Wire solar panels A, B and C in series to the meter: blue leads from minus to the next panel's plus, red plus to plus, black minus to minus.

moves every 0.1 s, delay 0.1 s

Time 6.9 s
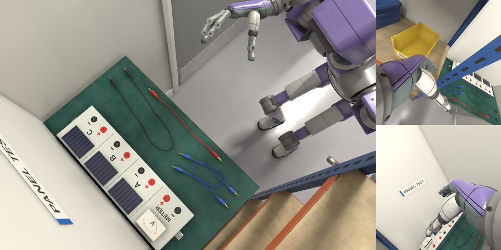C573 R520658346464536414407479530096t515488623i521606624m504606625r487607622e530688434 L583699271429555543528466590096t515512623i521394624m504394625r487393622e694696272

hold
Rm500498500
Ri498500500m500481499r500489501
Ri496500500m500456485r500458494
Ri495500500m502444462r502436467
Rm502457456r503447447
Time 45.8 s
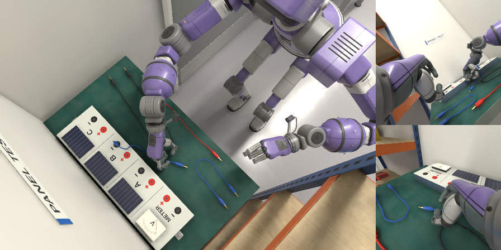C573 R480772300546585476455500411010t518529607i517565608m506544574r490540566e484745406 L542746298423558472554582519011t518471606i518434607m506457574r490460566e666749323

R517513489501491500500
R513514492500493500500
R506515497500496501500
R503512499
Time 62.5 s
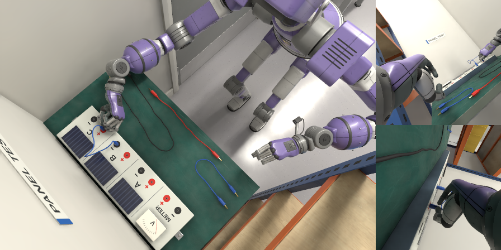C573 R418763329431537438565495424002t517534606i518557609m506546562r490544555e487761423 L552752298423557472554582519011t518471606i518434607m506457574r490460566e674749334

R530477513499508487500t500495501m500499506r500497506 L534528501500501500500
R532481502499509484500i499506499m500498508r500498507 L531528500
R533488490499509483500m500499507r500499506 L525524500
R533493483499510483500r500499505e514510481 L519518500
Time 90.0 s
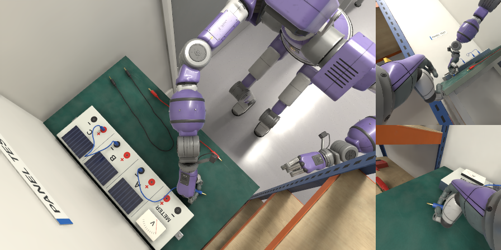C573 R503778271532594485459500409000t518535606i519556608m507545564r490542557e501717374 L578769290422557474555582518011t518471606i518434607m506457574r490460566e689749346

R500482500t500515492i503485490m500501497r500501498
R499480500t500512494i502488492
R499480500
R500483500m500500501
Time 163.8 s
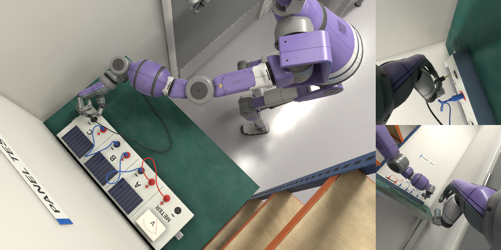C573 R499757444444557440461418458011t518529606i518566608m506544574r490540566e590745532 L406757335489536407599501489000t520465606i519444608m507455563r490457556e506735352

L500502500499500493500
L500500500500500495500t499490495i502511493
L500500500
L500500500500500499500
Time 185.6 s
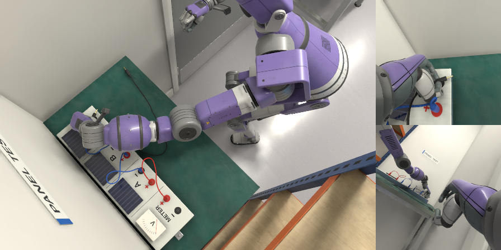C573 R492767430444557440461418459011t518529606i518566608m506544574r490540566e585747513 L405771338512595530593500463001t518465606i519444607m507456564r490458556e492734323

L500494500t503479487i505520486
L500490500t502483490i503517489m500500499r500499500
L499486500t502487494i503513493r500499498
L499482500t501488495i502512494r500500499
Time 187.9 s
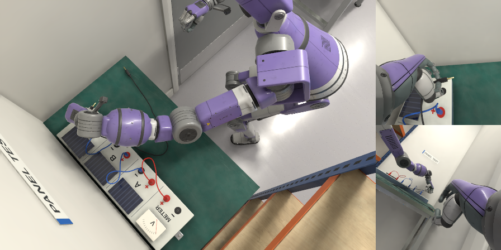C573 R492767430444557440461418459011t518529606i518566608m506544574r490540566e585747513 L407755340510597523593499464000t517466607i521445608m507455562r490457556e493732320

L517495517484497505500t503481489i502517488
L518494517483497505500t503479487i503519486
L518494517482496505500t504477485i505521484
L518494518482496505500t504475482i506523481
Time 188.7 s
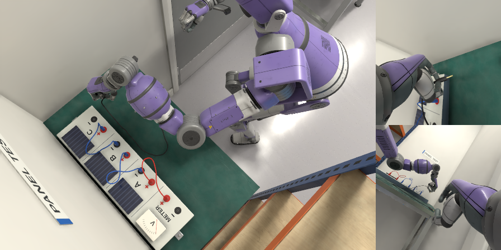C573 R492767430444557440461418459011t518529606i518566608m506544574r490540566e585747513 L421751352493595471597499475000t517465606i519445608m507455562r490457556e497742318

L497495497482497505500
L490496489482496504500
L486496486482496504500t503477485i505522483
L486496486482497505500t502481488i504519486m500499499r500499499
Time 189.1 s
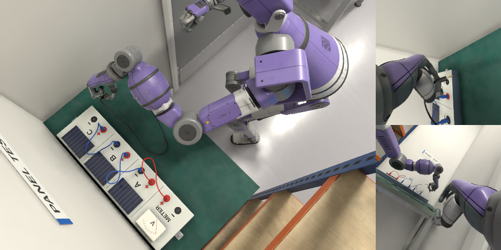C573 R492767430444557440461418459011t518529606i518566608m506544574r490540566e585747513 L419748349489584446598501481000t517465606i519445608m507455562r490457556e495739320

L485496485482497506500t501485492i503515490m500499498
L486497485482497506500t501489494i503513492m500499499
L485499485482497506500i502513492
L485503486482497505500t501488494m500500501r500500501
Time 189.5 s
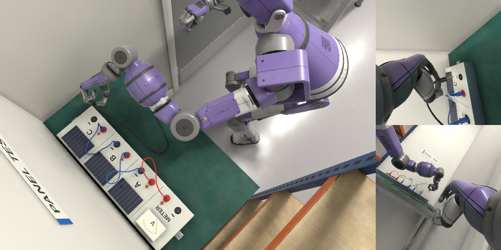C573 R492767430444557440461418459011t518529606i518566608m506544574r490540566e585747513 L413746342486564425599505485001t516465606i519445608m507454561r490456555e493736322

L485508487483497505500t501486493i503514491
L486512488483497505500m500501501r500501501
L491518492487498504500t502487493i502513491e499504506
L495522496491498503500t502486493i503514491
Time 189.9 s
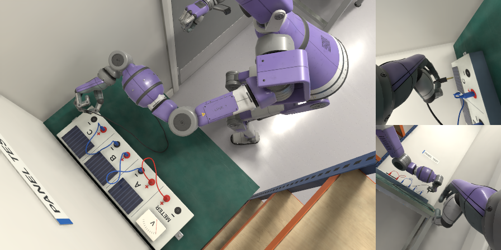C573 R492767430444557440461418459011t518529606i518566608m506544574r490540566e585747513 L406749336486542410599508488001t516465606i519445608m507455562r490457556e492737326

L498517498495499502500t502487493i503513491
L500510500t502488494i503513492
L501504500
hold
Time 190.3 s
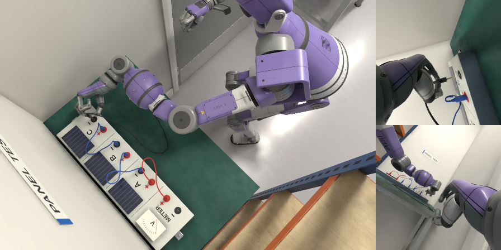C573 R492767430444557440461418459011t518529606i518566608m506544574r490540566e585747513 L406755335486536408599510489000t516465606i519445608m507455562r490457556e493739327

L500500500
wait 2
L500501500
L500503501500500501500
L500505501500500502500
L500506501500500502500
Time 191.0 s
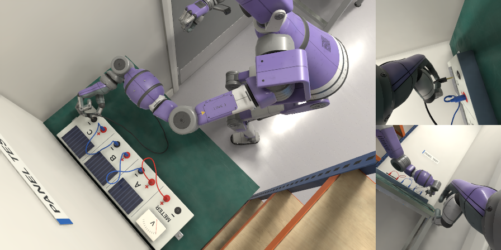C573 R492767430444557440461418459011t518529606i518566608m506544574r490540566e585747513 L406756335486536408599511489001t516466606i519445608m507455562r490457556e493740327

L500506500500500502500
L500506500
L500505500
L500505500
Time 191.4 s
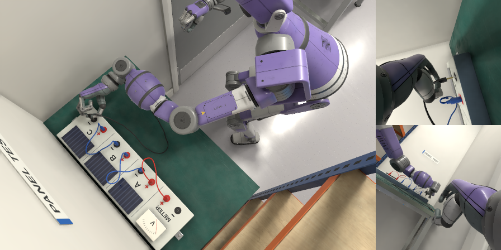C573 R492767430444557440461418459011t518529606i518566608m506544574r490540566e585747513 L406758335485536408598513489001t516466606i519445608m507455562r490457556e493741328

L500505501
L500505502
L500505502
L500505502
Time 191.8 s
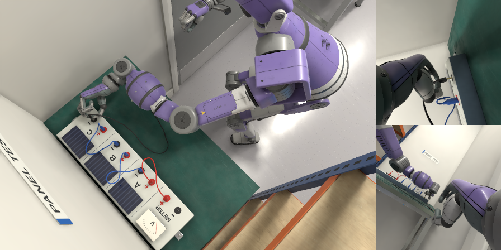C573 R492767430444557440461418459011t518529606i518566608m506544574r490540566e585747513 L406761335485536408598513489001t516466606i519445608m507455562r490457556e494742328

L500505501t501487493i503514490
L500506501t502484491i504516488
L500505500t502482489i504518486
Lt503479487i504520484
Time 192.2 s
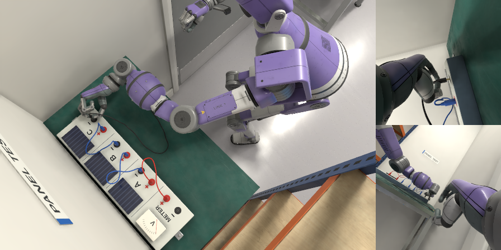C573 R492767430444557440461418459011t518529606i518566608m506544574r490540566e585747513 L405762336484536408598513489000t515465606i519445608m507455562r490457556e494743329

Lt504477485i505522482
Lt505475484i505524480
hold
L501503500t505476484
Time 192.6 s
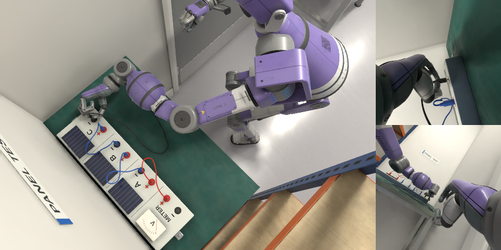C573 R492767430444557440461418459011t518529606i518566608m506544574r490540566e585747513 L405763336484536408598514489000t514465606i519445608m507455562r490457556e494743329

L501506500
L501509500
L501511500
L502513500
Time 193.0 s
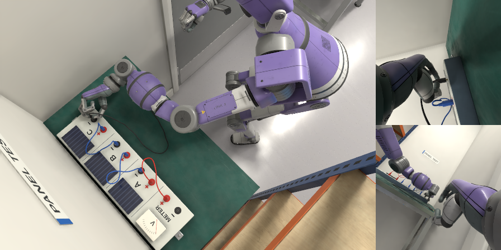C573 R492767430444557440461418459011t518529606i518566608m506544574r490540566e585747513 L406764336484535408598514489000t513464606i519445608m507455562r490457556e494744329

L502515500
L502513500
Lt509477484i506524481
L501511500
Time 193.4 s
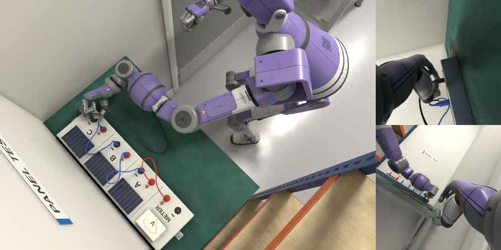C573 R492767430443557440461418459011t518529606i518566608m506544574r490540566e585747513 L406765336484536408598515489000t511463605i519444608m507455562r490457556e494745329

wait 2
L501507500500500498500
L500503500
L500500500
L500498500
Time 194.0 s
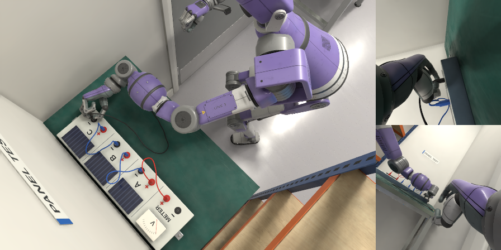C573 R492767430443557440461418459011t518529606i518566608m506544574r490540566e585747513 L406765336484536408598514489000t512464605i519445608m507455562r490457556e494745329

hold
Lt507478485i505522483
Lt506481489i504519487m500499499r500499499
Lt505486492i503515490r500499498
Lr500499499
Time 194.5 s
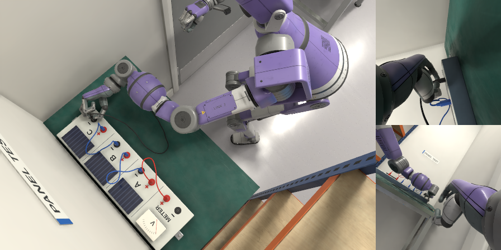C573 R492767430444557440461418459011t518529606i518566608m506544574r490540566e585747513 L406765336485536408598513489000t513464606i519445609m507455562r490456555e494744329

L500499501i503514491
Lt505488493i502512492
L500499500m500501501r500500501
hold
Lt504488493r500501501
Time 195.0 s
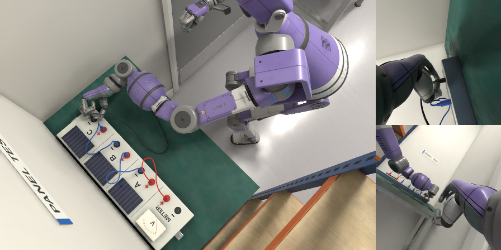C573 R492767430444557440461418459011t518529606i518566608m506544574r490540566e585747513 L406765336485536408598513489000t514465606i519445608m507455562r490456555e494744329

Lt504485492i503514491
Lt503488494i502512493
Lt501496498i501504498r500499500
Lt500501500i499500500
Lt500502500i498499500
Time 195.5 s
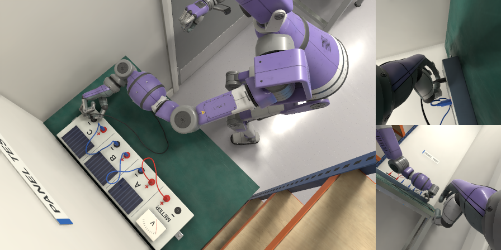C573 R492767430444557440461418459011t518529606i518566608m506544574r490540566e585747513 L406764336485536408598513489000t514465606i520444609m507455562r490456556e494744329

Lt500502500i499498500
Lt500503499i499498499
Lt501505501i499494499m500500502r500501501
Lt502504500i499494499m500501506r500502504
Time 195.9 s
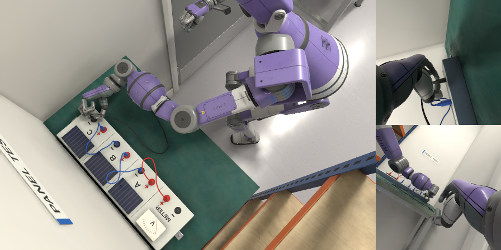C573 R492767430444557440461418459011t518529606i518566608m506544574r490540566e585747513 L406764336485536408598513489005t514468606i518442609m507455562r490456556e494744329

Lt503500500i500496499m500500507r500501505
Li500499500m500500506r500501505
L500500501t502500500i500498500m500500506r500501505
L501497508r500501504
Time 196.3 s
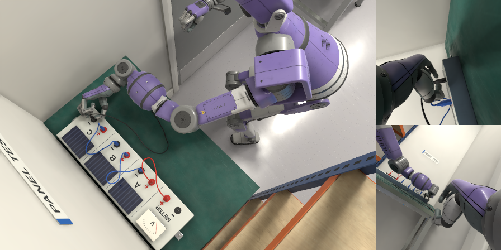C573 R492767430444557440461418459011t518529606i518566608m506544574r490540566e585747513 L406764336485536408598513489008t517470606i518437608m507455570r490458561e494744329

L503493516m500501504r500502504
L504486524e493493513
L505481529e492490516
L508478532
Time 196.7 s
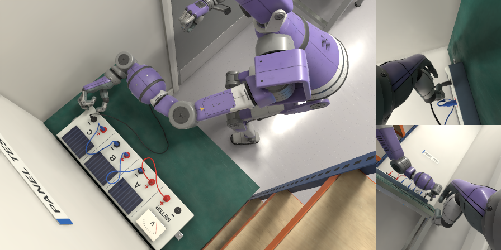C573 R492767430444557440461418459011t518529606i518566608m506544574r490540566e585747513 L407760344485536408598513489010t517471606i518435608m507457574r490460566e493743333

L511477531
L512483525
L512489519
L509495512
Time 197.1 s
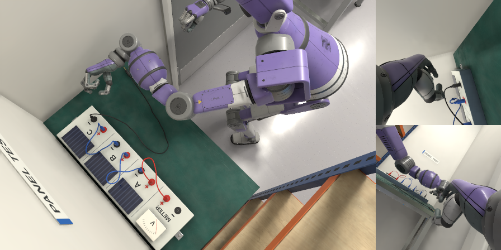C573 R492767430444557440461418459011t518529606i518566608m506544574r490540566e585747513 L412752356484536408598513489010t517471606i518435608m507457574r490460566e490740339

L505498506
L502500502
hold
hold
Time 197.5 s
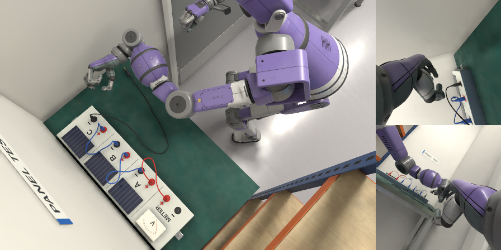C573 R492767430444557440461418459011t518529606i518566608m506544574r490540566e585747513 L414751359485536408598513489010t517471606i518435608m507457574r490460566e490740341

B499499500
B497496500
B494489500
B490482500
B486475500
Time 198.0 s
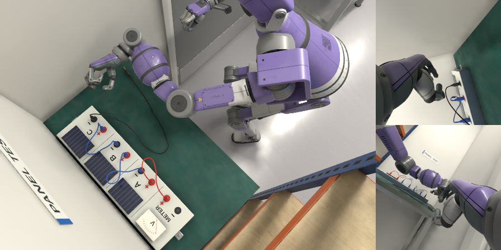C573 R493767431444557441461418458011t518529606i518566608m506544574r490540566e586747515 L415751360485536408598513489010t517471606i518435608m507457574r490460566e491740343

B484471500
B483469500
B482468500
B483470500
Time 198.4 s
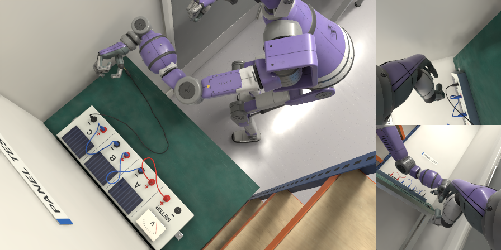C573 R500767444444557440461418458011t518529606i518566608m506544574r490540566e593747527 L422751373485536408598513489010t517471606i518435608m507457574r490460566e498740355

B485474500
B489480500
B493487500
B497494500
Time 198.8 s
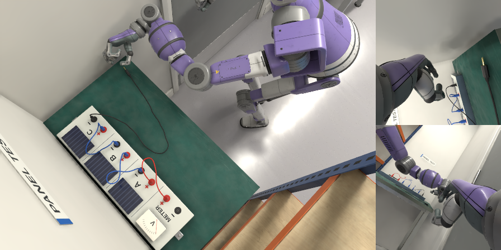C573 R507767456443557440461418459011t518529606i518566608m506544574r490540566e600747539 L430751384485536408598513489010t517471606i518435608m507457574r490460566e505740366

hold
hold
L499500497503499501500 B500500500
L498499496507498502500
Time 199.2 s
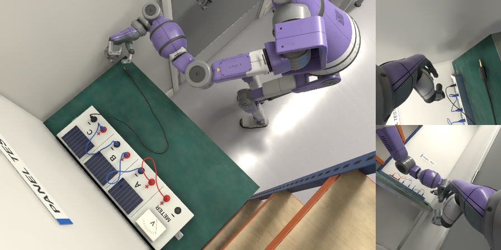C573 R508767457444557440461418458011t518529606i518566608m506544574r490540566e601747540 L430751385485536408598513489010t517471606i518435608m507457574r490460566e506740368

L497500493511498502500
L496500490514497502500
L496500488516496503500
L496499488517496504500
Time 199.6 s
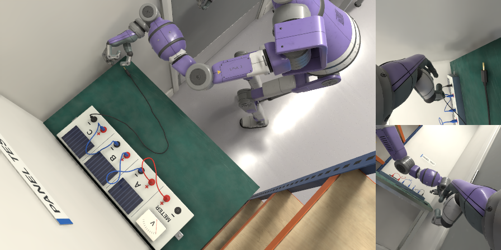C573 R508767457444557440461418459011t518529606i518566608m506544574r490540566e601747540 L429751383487550414598517495010t517471606i518435608m507457574r490460566e507740366

L496500487517496504500
L496500487517496503500
L496500488517496503500
L498501489517496504500
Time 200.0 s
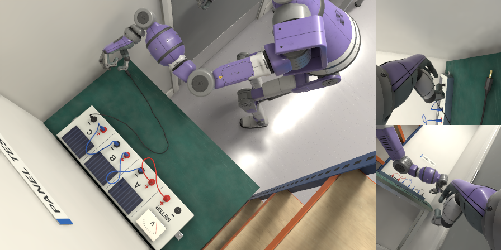C573 R508767457444557440461418459011t518529606i518566608m506544574r490540566e601747540 L427752378489570429597522506010t517471606i518435608m507457574r490460566e508741362

L502503494518496504500
L505505498518496503500e506507490
L507505501517496503500e506508491
L509506501517496504500e507511492
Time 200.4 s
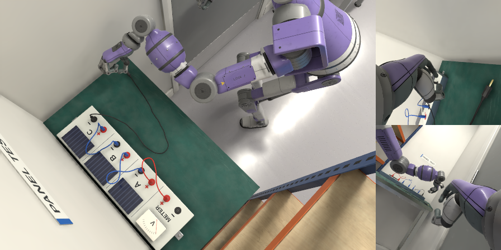C573 R508767457444557440461418459011t518529606i518566608m506544574r490540566e601747540 L428754376489586450595524519010t517471606i518435608m507457574r490460566e510744358

L509506501517496504500
L509506502517496503500
L509507502517496503500
L509508501517496503500
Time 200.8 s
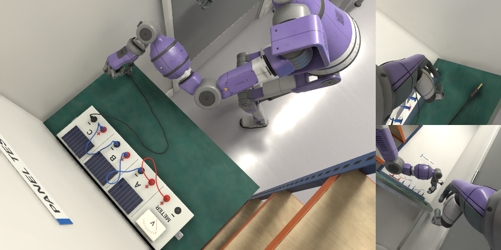C573 R508767457444557440461418459011t518529606i518566608m506544574r490540566e601747540 L432757377486595473593522530010t517471606i518435608m507457574r490460566e513749354

L509508501517496503500
L509507501517495503500
L509508502517496503500
L509508502517496503500
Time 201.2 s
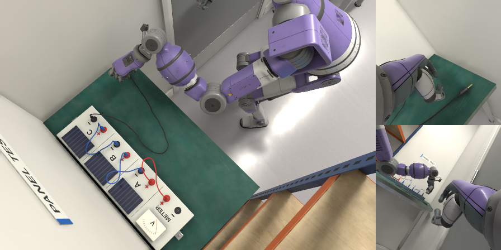C573 R508767457444557440461418459011t518529606i518566608m506544574r490540566e601747540 L435760379482598498589517542010t517471606i518435608m507457574r490460566e518756352

L509509502517496504500
L508510502517496504500e517517496
L505514502517496503500e517516497
L502517502517496503500
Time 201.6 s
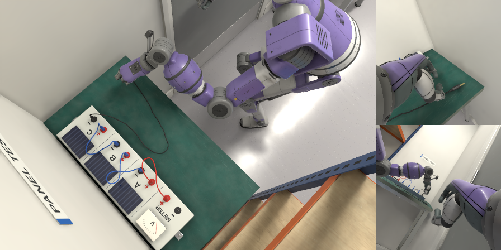C573 R508767457444557440461418459011t518529606i518566608m506544574r490540566e601747540 L439764381477595522586509550010t517471606i518435608m507457574r490460566e525764351

L500517502514497503500
L499514502510498502500
L499510501506498501500
L499505501503499500500
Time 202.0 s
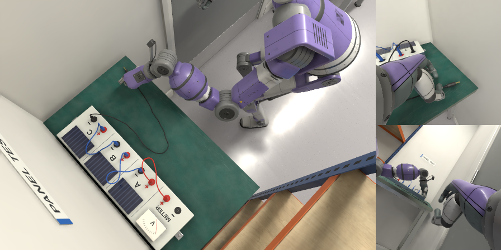C573 R508767457444557440461418459011t518529606i518566608m506544574r490540566e601747540 L439770382472587540583501555010t517471606i518435608m507457574r490460566e532770351

hold
L500500500
hold
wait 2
L497503504
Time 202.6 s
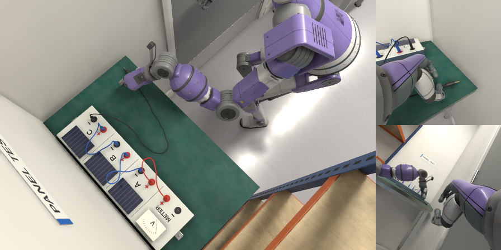C573 R508767457444557440461418459011t518529606i518566608m506544574r490540566e601747540 L439772382472586543583500556010t517471606i518435608m507457574r490460566e533771352

L494506510
L491509515500499501500
L489512517
L492515513
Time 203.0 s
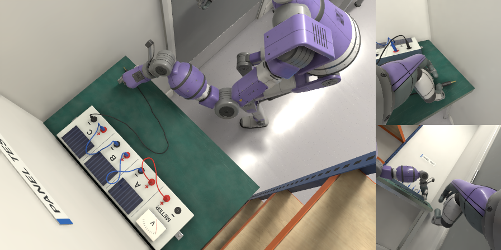C573 R508767457444557440461418459011t518529606i518566608m506544574r490540566e601747540 L437774386471586542582500557010t517471606i518435608m507457574r490460566e532772355

L496515507
L498512502
L499507500
hold
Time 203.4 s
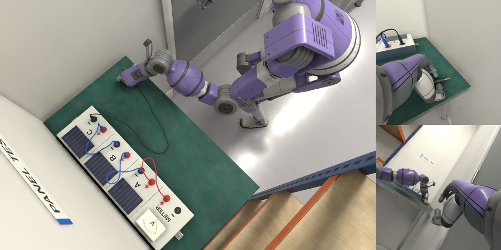C573 R508767457444557440461418459011t518529606i518566608m506544574r490540566e601747540 L434780390470586542582500557010t517471606i518435608m507457574r490460566e532773358

hold
Lt500497500i500503500
Lt500495500i500505500
hold
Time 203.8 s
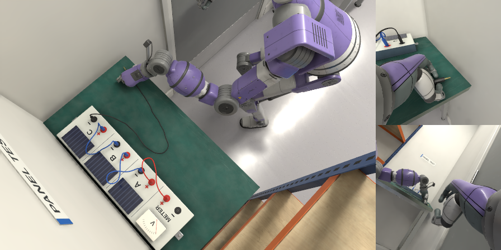C573 R508767457444557440461418459011t518529606i518566608m506544574r490540566e601747540 L434781390470586542582500557010t518471606i518435608m507457574r490460566e532773358

Li501505500
Li501505500
Lt500499500i501505500
Lt500502500i500501500
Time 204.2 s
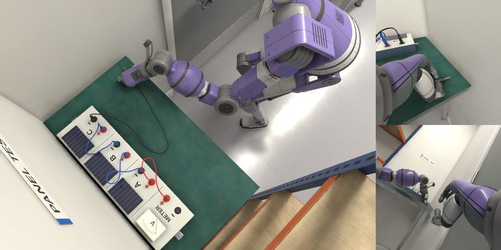C573 R508767457444557440461418459011t518529606i518566608m506544574r490540566e601747540 L434781390470586542582500557002t518466606i518441608m507457574r490460566e532773358

Lt500499499i500502498m500500499r500500499
Lt501495497i501505496m500500497r500500497
Lt501493496i501506496
Lm500500497r500500497
